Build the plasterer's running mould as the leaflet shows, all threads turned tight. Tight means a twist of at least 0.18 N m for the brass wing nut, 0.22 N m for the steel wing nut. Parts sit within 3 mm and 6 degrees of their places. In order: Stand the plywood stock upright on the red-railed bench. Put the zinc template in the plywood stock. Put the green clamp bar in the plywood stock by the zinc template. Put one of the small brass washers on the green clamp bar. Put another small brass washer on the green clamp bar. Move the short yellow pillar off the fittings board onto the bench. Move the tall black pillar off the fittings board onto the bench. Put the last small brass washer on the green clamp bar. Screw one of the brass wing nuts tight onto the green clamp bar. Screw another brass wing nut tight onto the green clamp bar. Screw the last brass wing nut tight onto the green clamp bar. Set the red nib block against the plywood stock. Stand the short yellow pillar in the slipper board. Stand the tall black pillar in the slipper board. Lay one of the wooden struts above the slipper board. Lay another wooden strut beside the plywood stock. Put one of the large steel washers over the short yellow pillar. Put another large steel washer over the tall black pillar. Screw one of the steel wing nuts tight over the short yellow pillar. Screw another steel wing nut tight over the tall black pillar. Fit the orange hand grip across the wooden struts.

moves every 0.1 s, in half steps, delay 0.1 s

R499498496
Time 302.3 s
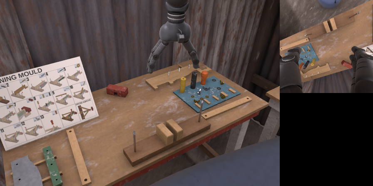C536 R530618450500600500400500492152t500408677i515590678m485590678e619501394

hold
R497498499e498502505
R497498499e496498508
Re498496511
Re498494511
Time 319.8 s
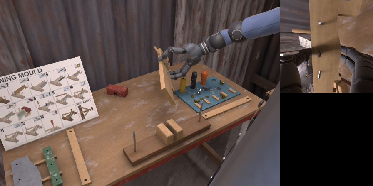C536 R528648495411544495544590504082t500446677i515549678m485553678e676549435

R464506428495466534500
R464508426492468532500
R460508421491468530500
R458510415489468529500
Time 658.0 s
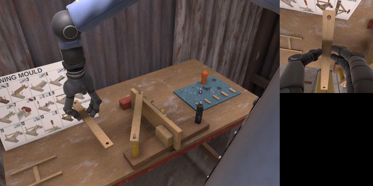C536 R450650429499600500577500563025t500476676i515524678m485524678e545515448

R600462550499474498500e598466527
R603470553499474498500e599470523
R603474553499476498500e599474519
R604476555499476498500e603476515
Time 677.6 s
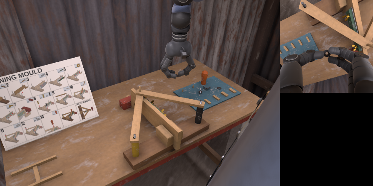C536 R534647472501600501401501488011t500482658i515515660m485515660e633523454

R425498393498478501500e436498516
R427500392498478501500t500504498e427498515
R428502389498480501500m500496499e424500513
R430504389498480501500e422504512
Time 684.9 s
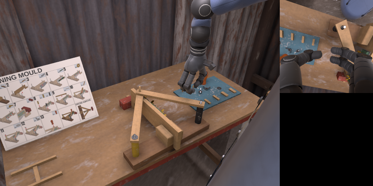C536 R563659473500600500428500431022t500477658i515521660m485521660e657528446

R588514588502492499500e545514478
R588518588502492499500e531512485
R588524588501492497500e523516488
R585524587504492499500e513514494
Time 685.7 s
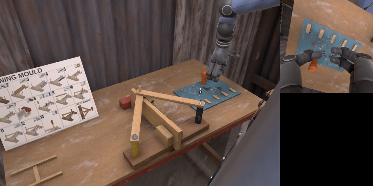C536 R601673511500600499436499423022t500477658i515521660m485521660e666534442

R538562538504500499500
R516550516e488542508
R503526501e496534506
hold
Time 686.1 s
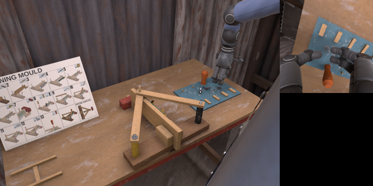C536 R606684516501600499436500423022t500477658i515521660m485521660e664541443

hold
hold
hold
hold
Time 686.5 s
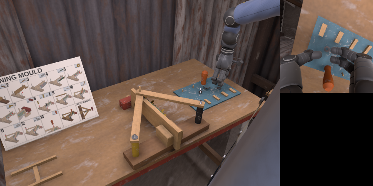C536 R606684516501600500436501423022t500477658i515521660m485521660e664541443

R497514499
R498532501501500502500
R497538499
R499534496
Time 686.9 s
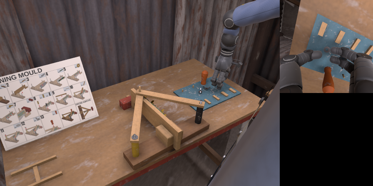C536 R606689517500600500436500423022t500477658i515521660m485521660e662544444

R499524496
R501516496
R499506498
hold
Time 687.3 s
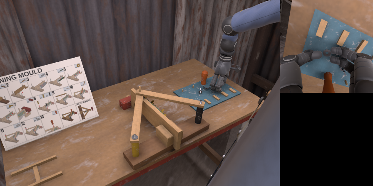C536 R606694517500600500436500423022t500477658i515521659m485521660e661545444

Ri500501501m500501501
Rt500500501
hold
R501502497
R501500497t500504501i500497501m500497501
Rt500505501i500496501m500496501
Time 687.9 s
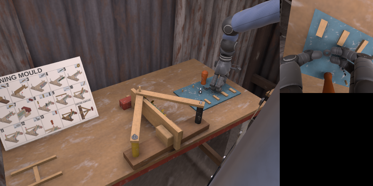C536 R606694517500600500436500423021t500478658i515521660m485521660e661545444

Ri500495500m500495500
R501500496t500503500i500495500m500495500
Rt500503500i500495500m500495500
Ri500496500m500495500
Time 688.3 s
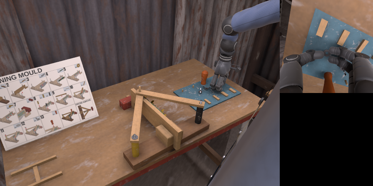C536 R606693517500600500436500423010t500482659i515515660m485515661e661545444

Rt500499500i500500499m500499500
Rt500501499i500499499m500499499
Rt500502498i500498499m500498498
hold
Rt500503498i500497499m500497499
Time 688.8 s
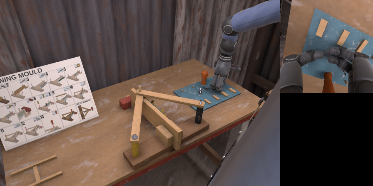C536 R606694517500600500436500423011t500482658i515515659m485515660e661545444

Rt500503499
hold
R501498496
R501488496
R501474496
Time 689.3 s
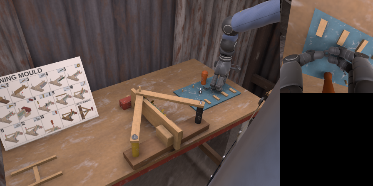C536 R606693517500600500436500423010t500482659i515515660m485515660e661545444

R497462491500498500500
R490452482e506480498
R474444460500494500500
R457438437500492500500
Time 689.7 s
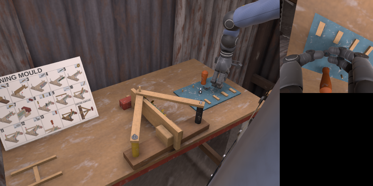C536 R602683511500600501438501421010t500482659i515515660m485515660e665541442

R447436419500490500500
R444440411497488499500
R441442408497486499500e511480494
R438446407498484501500e503482497
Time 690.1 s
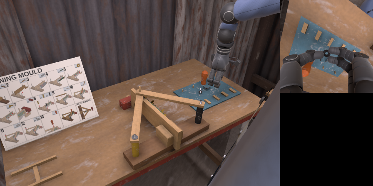C536 R591672495500600501445501417010t500482659i515515660m485515660e671537439

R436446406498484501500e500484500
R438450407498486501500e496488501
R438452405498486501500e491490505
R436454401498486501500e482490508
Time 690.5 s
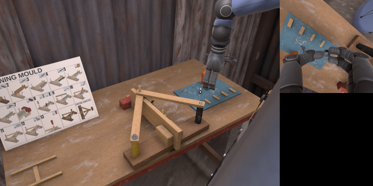C536 R578661476500600502454501411010t500482659i515515660m485515660e671533438

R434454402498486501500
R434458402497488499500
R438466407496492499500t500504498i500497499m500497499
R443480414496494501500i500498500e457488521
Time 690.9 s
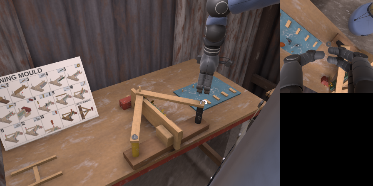C536 R564653456500600501462501407005t500485657i515513659m485512659e664530442

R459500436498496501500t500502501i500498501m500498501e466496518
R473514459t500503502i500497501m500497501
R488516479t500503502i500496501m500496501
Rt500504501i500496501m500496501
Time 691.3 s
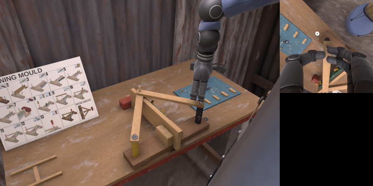C536 R558655446500600501464501407000t500488659i515510660m485510660e658530445

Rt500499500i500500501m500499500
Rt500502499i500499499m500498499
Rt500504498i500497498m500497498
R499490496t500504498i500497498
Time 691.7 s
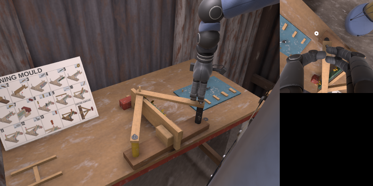C536 R558654446499600500464500407000t500491658i515507659m485506659e658530445

R499470496500498500500t500497500i500504500m500504500
R508458493500490500500t500489501i500512501m500512501
R530460481502476499500t500486502i500514501m500515501
R550482474502458499500t500490501i500511501
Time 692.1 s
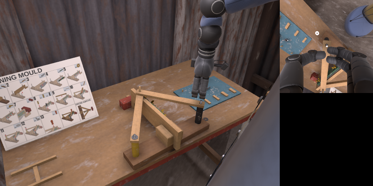C536 R562647444499600501476501403015t500480659i515518660m485518660e663528443

R566520482500440500500t500495500e562520464
R563552499499430498500e553524471
R543568525501426497500e529526486
R523576541502424499500e506522498
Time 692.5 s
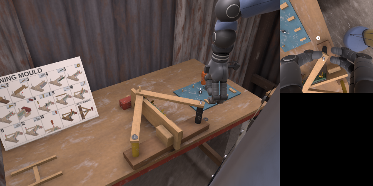C536 R573657445500600500521500402022t500477658i515522660m485521660e672532438

R506578549502422499500
R499578545502426499500
R496584537502430499500
R496580527503442501500
